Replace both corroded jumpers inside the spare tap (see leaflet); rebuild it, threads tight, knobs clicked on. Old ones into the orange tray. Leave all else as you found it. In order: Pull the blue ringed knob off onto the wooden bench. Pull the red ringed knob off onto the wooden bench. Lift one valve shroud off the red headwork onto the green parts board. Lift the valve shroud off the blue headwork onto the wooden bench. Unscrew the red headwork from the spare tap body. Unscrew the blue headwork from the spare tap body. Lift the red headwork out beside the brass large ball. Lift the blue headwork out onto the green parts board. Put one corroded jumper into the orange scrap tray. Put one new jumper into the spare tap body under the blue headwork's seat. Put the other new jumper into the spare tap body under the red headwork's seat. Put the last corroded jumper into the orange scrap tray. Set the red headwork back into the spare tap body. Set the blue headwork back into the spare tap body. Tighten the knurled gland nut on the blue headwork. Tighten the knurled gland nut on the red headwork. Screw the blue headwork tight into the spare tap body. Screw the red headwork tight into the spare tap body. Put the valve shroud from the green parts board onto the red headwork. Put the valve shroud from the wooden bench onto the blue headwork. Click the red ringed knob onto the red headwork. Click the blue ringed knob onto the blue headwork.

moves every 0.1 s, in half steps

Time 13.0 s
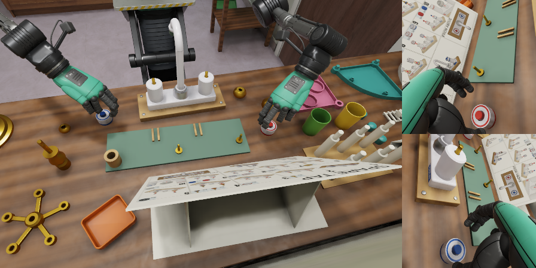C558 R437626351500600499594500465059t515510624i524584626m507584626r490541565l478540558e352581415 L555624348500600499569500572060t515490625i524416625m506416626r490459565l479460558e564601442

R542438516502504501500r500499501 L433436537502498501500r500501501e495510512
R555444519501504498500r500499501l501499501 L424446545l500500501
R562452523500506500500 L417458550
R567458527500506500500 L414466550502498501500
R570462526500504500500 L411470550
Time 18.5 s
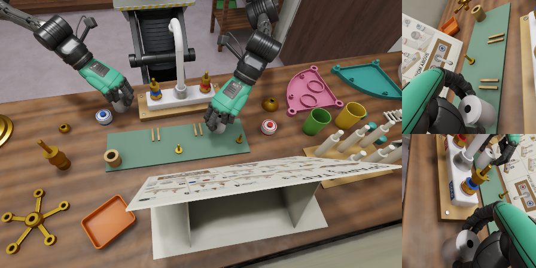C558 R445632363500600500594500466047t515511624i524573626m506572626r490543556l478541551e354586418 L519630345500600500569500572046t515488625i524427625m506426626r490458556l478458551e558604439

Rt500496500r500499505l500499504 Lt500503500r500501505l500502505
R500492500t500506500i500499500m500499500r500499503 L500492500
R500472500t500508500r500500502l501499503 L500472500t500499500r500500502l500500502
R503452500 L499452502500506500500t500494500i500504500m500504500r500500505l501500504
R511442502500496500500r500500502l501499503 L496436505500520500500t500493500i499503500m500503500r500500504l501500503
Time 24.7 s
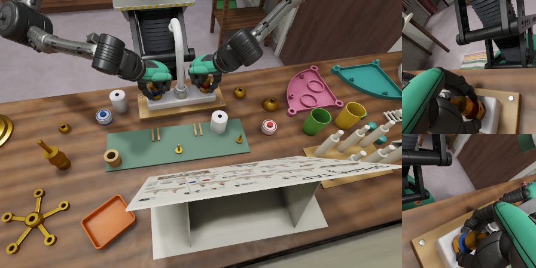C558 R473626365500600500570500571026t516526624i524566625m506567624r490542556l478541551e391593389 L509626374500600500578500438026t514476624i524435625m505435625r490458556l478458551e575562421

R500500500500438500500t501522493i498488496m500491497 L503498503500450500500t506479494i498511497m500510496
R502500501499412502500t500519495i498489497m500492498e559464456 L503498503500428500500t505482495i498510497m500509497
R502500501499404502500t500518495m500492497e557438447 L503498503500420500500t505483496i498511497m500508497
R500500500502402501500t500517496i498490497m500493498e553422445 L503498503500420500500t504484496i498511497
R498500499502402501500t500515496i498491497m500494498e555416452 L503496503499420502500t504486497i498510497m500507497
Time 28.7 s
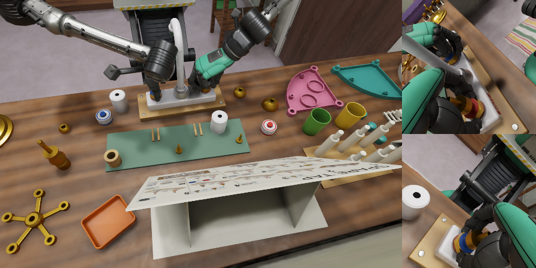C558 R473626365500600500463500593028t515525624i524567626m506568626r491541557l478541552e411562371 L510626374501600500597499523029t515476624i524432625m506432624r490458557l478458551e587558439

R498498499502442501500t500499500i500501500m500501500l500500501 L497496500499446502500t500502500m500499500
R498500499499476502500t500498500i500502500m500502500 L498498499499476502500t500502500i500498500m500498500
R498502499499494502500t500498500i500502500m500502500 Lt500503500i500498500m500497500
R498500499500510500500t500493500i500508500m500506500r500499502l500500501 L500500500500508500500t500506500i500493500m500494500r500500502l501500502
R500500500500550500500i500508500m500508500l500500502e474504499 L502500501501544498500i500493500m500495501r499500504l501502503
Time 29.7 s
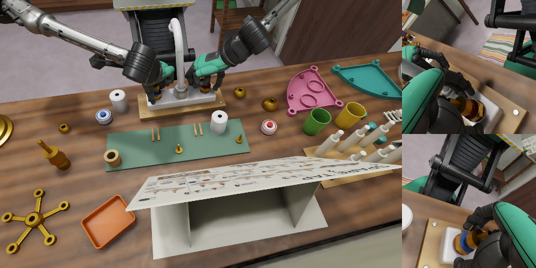C558 R473626365499600500523501597047t515516624i524577626m506578626r490540563l479539558e398562372 L509626375500600499594500465046t515484624i524423625m506423625r490461564l479461558e581561428

R500498503500606497500l500500501e404498528 L499500502501606498500r500499502
R500498503500606497500r500500502 L499500502501604498500
R500498503500604497500l500500501 L500500500500604497500e437492435
R500500503500602497500t500504500i500494500m500495500 L502500501500604497500t500496500i500504500m500504500
R502498501500596497500t500510500i500489500m500490500e442476529 L502498501500600497500t500491500i500509500m500509500
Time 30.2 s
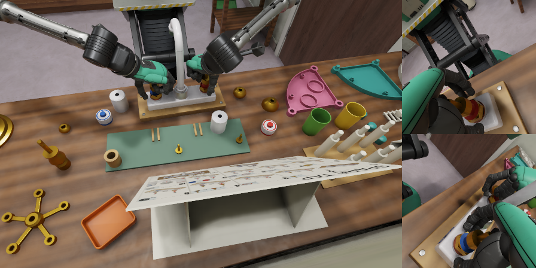C558 R473626365499600500588501548046t515516624i524577626m506578626r490540566l478539559e376560380 L509626375499600500536500407046t515483624i524423625m506423625r490460565l479461559e566560411

R502496501500586497500t500503499i500498499m500498499 L502500501500590497500t500498500i500503500m500502500
R503494503500556497500t500508499i499496499m500496499r500500499l501500499 L500500500500558497500t500494500i499502500m500502500l500500499
R503498503t500502500i500496500m500499500r500499500l501500500 L500500500500524497500t500490498i499503499m500503499r500500497l500500497
Ri500496500m501500500r500500501 Lt500485497i499506499m500506498l501500497
Rt500499500i500501500m501500500 Lr500500497
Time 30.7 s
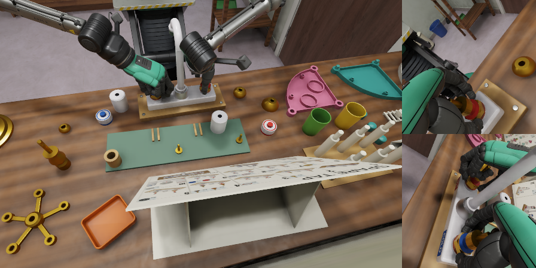C558 R473626365500600500600500499031t515523624i524567626m506571625r490540566l479539560e371557383 L509626374500600500484500401030t516476624i523431625m506431624r490460563l479461557e559559407

R500500503500496500500t500505499i500500499m500498499r500501499l500500499 L500500503500496500500t500486497i500505499m500504499r500500497l501499498
R499500502500468500500t500506499i500499499m499497499r500500497l500500497 L500500506500468500500l500500498
R499498502500436500500t501506499i500498499m499497499r500500497 L500500506500432500500m500504499r500500497l500500498e531504522
R499498502500414500500t501506499i499497500m500497499r500500497l501500497e541534480 L499500504500408500500t501486497r500500497l500500498
R500498503500396500500t500506499i499495500m500496499r500500497 L499498504500394500500l500499498
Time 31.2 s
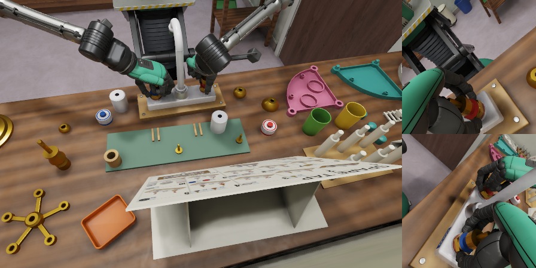C558 R473626365500600500596500529029t515525624i524569625m506570625r490540564l479539557e375560381 L510626374500600500515500401028t515476624i524433624m506433624r491460560l479460554e565560411

R500500503500382500500t500508498i499495499m500495499r500500497l501501498 L500498503502382501500r500499498l500499498e568506565
R499498502500378500500t500509498i500494499r500500497l500500498 L500498503502376501500l500499498
R499498502500378500500t500511497m500495498r500500497l500500498e607498466 L500498500502374501500t502486497
R500498500500376503500l500500498e610484471 L500498500500374503500t503486496i499505499m499505499r499499499l500499499
R498498499500380503500t500508498i499497499m500497499e605478480 L500498500499378502500t502491498i499504499m500503499
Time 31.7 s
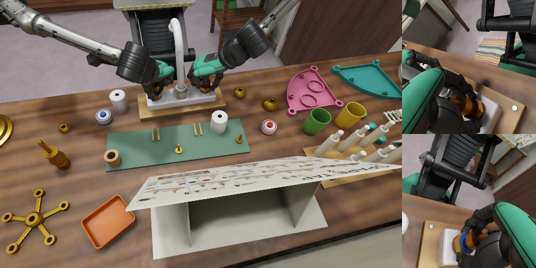C558 R473626365501600500522499598028t515525624i524567625m506568625r490540559l479540554e400563372 L510626374501600500594499465027t516474624i524432625m507432624r491459557l479459551e582560430

R498498499499390502500t500502500i499500500m500500501r500500501l500500501 L500496500499392502500t499498500i500501500m500501500r500500501
R498498499499398502500t500499500i500501500m500501501 L500496500499404502500t499501500i500499500m500499500r501501501l500501501
R498500499497426503500t500499500i500501500m500502500e548482497 L498496499500432503500t499502500m500499500
R497500497497464503500t500498500i500502500m500503500 L498498499500464503500t499502500i500498500m500498500
R497500497499488502500t500498500i500503500m500503500e510480498 L500500500t500503500i500498500m500497500
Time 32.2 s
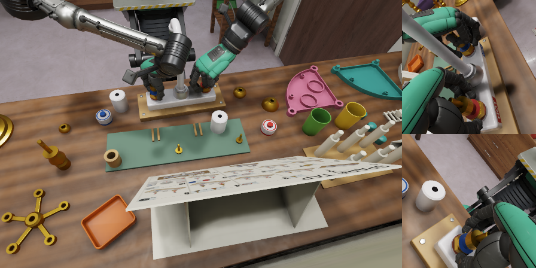C558 R473626365500600500441500581032t515523624i523570626m506571625r490540560l478540554e415559371 L509625374500600500589500546032t515477624i524430625m506431624r491460558l478459552e588557443

Rt500493500i500508500m500506500r500500502l500500501 L499500502500496500500t500507500i500494500m500494500r500500502l501500502
R500500500497526500500t500494500i500507500r500500503l500500502e489492498 L500500503498524499500t500506500i499494500m500494500r499500504l501502503
R499502502497568500500m501504500r500501503 L500502503498560499500m500496501r499501504l501501505
R498500499500594500500r500501503l500500502e438508501 L500500500500586500500m500498501e478508449
R498500499501604498500r500500502 L497500497500598500500r500500502l500500503
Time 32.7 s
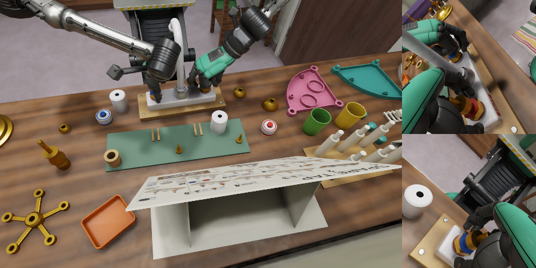C558 R473626365499600500475500597046t515517624i523577626m506577625r490541563l478540556e409558370 L510626375500600500599500513045t515483624i524423625m506424625r490461562l479461557e586558438

R498500499500606497500r500500502l500500502 L497498500500604500500m500499500r500500502
R499500502498608499500r500500502 L497500503501606498500r500500502l500500502e449510421
R499498502498608499500 L499498502501604498500r500500502
R499498502500606497500l501499502 L499498502501604498500
R500498500500606497500 L499500502501606498500r500499501e437498432
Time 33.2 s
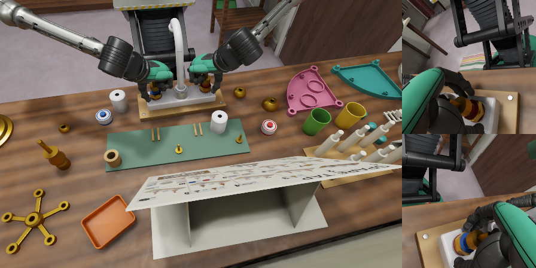C558 R473626365499600499565501576046t515516624i523577626m507577625r490541566l478539559e386560375 L509626375499600500569500428046t515484624i524423625m506423625r490460565l479461559e574561419

R502498501500608497500i500499500m500499500 L500500500500606497500t500499500
R502498501500602497500t500506500i500494500m500494500e435474531 L501500498500604497500t500494500i500505500m500506500
R502498501498592499500t500512500i500488500m500488500 L503500500500602497500t500488500i500511500m500512500
R503496500498570499500t500504500i500498500m500499500l500500499 L503500500500580497500i500511500e461486469
R502496501500538497500t500507499i500497499m500497499r500500498l500501498 L500500500500544497500t500496499i500501500m500501499
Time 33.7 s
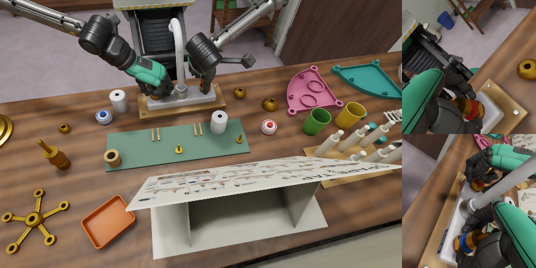C558 R473626365499600500600501503031t515524624i524570626m507570626r490541566l479539560e372555382 L510626374499600500489500401029t516476625i524432625m506432625r490460566l479461559e560559407

R500498500500514497500t501510498i499496499m499496498r500500497l500500497 L500500500501518498500t500492498i499500500m500500499r500500498l500500498
Rt501512497i499494498l501500497 Lt500487496i499502499m500503498r500500497
R500500503499484502500t501513497i500494499m500494498r500500497l501500497 L500500503498480499500r500500497l501500497
R500498503499452502500m500494498r499500497 L499498504498440499500t499487497i500506499m500506499r500500497
R500498503500422500500i500494499l500500498 L499498504500410500500r500500497l501499498e543510533
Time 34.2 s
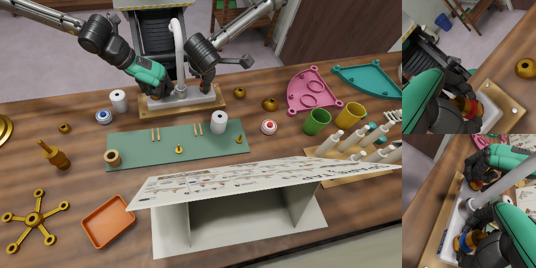C558 R473625365499600500599501511028t515526624i524569625m506569625r490540562l479539555e372555382 L510626374500600500499500400027t516474624i523432625m507432624r490460562l479461556e561560408

R499500502501404498500r500500497l500500498 L497498503502398501500t500487497r500500497l500500498
R499500502501398498500l500500498e567520469 L497498503500396500500i499504499r500500497l500500498
R499498502500394500500r500501497l500501498 L499498502500396500500l500500498
R499498502500394500500 L499496502499396502500t501486497m499504498r500499497l500499498e560496565
R499500502502394501500 L500496500500396503500
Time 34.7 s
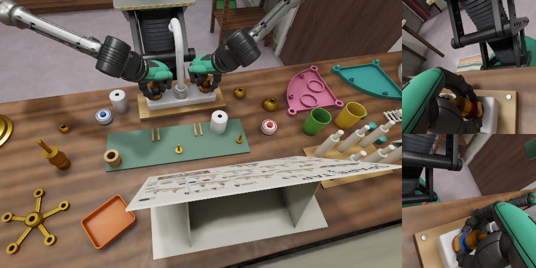C558 R473625365501600500552500585028t515526624i524568625m506569625r490541558l479540552e389560374 L510626375501600500580499439027t516474624i524432625m506433625r490460558l479460553e576561422

R497498500500394503500r500501498l500501499e595496477 L498496499500396503500
R497498500499394502500 L498496499499396502500t501487497m500505498r499499499l500499499
R497500500499394502500t500507498i500497499m500497499r500500499e586488490 L498496499499398502500t500493498i500503499m500503499r500499500
R497500500499394502500t500501500i500499500m500499500r500499501l500499501 L500496497499402502500t499500500i500501500m500501500r500500501l500500501
R498498499500412503500t500499500i500501500m500501500 L500494497499420502500t500501500i500499500m500499500r500501500l500501501
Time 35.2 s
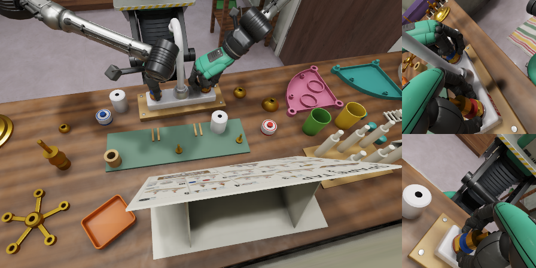C558 R473626365501600500460500592029t515525624i524568625m506569625r490541557l478541552e412559371 L510626375501600500596499527028t517474624i524431625m506431625r490458557l478459552e587558440

R498498499500450503500t500499500i500502500m500502500r500500501 L498496499499454502500t500502500m500499500
R498500499500480500500t500499500i500502500m500503500 L498498499502482501500t500502500i499498500m500498500
Rt500498500i500503500m500503500 L500500500502494501500t500502500i499498500m500497500
R500500500500516500500t500493500i500506500m500506500r500500502l501500502e493496499 L500500500500514500500t499507500i500493500m500493500r500500502l501500502e498494493
R502500501499556502500i500506500r500498503 L500502503498548499500t499507500i500495500r500500505l501502503
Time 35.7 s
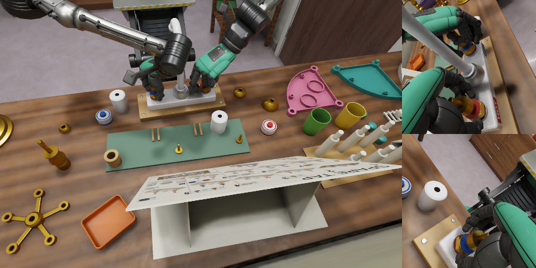C558 R473626365500600500443500582037t515521624i524573625m506573625r490541558l478540553e415558370 L510625374500600500590500544037t516479624i523427625m506427625r490459557l478460553e588557443

R500500500498588499500r500499505l501499505 L500500500498578499500t499505500i500496500l501502503
R497502500498602499500r500500504l500499504e425510504 L497500500501596498500i500499500r500500503l501502503
R497500500500606500500r500501503l500499504 L497500500501602498500m500499500r500500502l500500502
R499498502501608498500r500500502e409502516 L497500503500604500500r500500502l500500502e454510422
R500498503500608497500r500500502 L497500503500606500500r500500502
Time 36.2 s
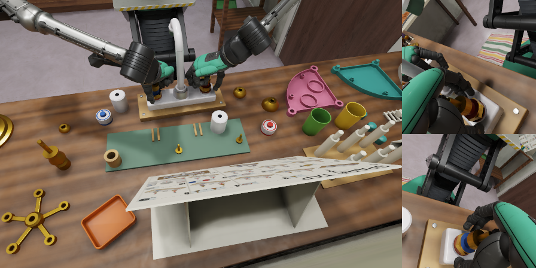C558 R473626365499600500526500596045t515517624i524577625m506577625r490540564l479539559e397560372 L509626374500600499593500464046t515484624i524423625m506423625r490460563l479462557e581560428

R502498501500608497500e404494528 L499498502501606498500r500500502l500500502
R500500500500608497500 L499500502501606498500r500500502
R500498500498606499500l500500501 L500500500500604497500r500500502l500499501e436494436
R502496501498602499500t500504500i500496500m500497500r500500501 L502500501500604497500t500495500i500504500m500504500
R502496501498594499500t500510500i500490500m500491500 L503500500500602497500t500490500i500510500m500509500e443486453
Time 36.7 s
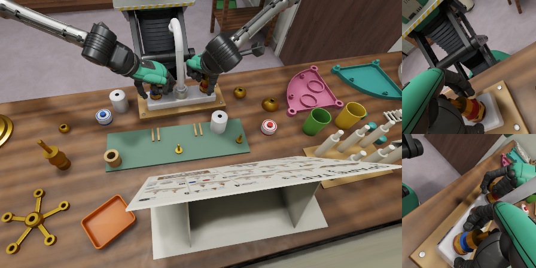C558 R473625365498600500594502535044t515517624i524576625m506576625r490540566l479539560e376556380 L509625374499600499525500403044t515483624i524424625m506424625r490460566l478461559e565560411

R502498501500578497500t500505501i500495501m500495501 L503502500500590497500t500492500i500508500
R502496501498544496500t500505500i500499500m500499500r500500499l500501499 L501500498500552497500t500495499i500502500m500501500r500500499
Rt501507498i499498499m500499499r500500497l501500497 L502500501500518497500t500492498i500502499m500501499r500500497l501500498
R502500501500502500500t501515496i499492498m500493498l501500497 Lt500487497i499505499m500504499
R502500501r500500497l501501497 Lr500500497l501500497
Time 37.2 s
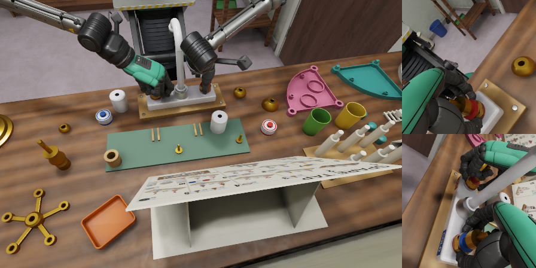C558 R473625365500600500600500499029t516526624i523570625m506569624r491540564l479539557e371554382 L510626374500600500484500401029t516475624i524431625m506431624r490460564l479461558e560558406

Rr500500497l501500497 Lt500487497i499506499m500505499r500500497
R502498501500490500500l500500498 L500500503501490498500t500486497i500507499r500500497l501500498
R500498503500460500500r499500497l500500498 L499500502500458500500r500500497l500500498
R500500503500432500500r499500497l500500498e525528487 L499498502500428500500r500500497l500500498e533506523
R500500503500412500500 L499498502500408500500t501486497m500504499l500500498
